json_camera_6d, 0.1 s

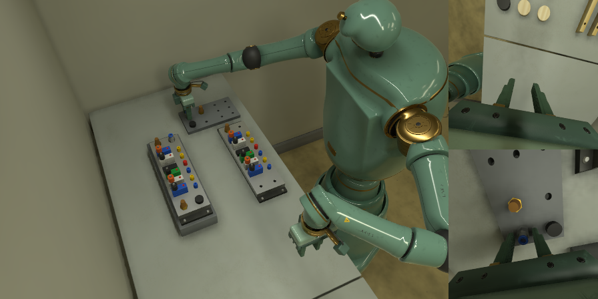R -154 -150 1583, 6 66 75, 39 68 -62, 36. L 224 262 1001, 5 66 75, -92 33 -22, 36. Camera 1920, -5 -66 -75
{"right": {"position": [-0.154, -0.150, 1.583], "rotation": [0.919, -0.326, 0.219, 0.389, 0.677, -0.625], "gripper": 0.036}, "left": {"position": [0.224, 0.262, 1.001], "rotation": [0.389, 0.679, -0.622, -0.919, 0.326, -0.220], "gripper": 0.036}}

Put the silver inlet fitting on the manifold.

{"right": {"position": [-0.154, -0.147, 1.586], "rotation": [0.919, -0.325, 0.221, 0.389, 0.677, -0.624], "gripper": 0.036}, "left": {"position": [0.224, 0.262, 1.001], "rotation": [0.389, 0.679, -0.622, -0.919, 0.326, -0.219], "gripper": 0.036}}
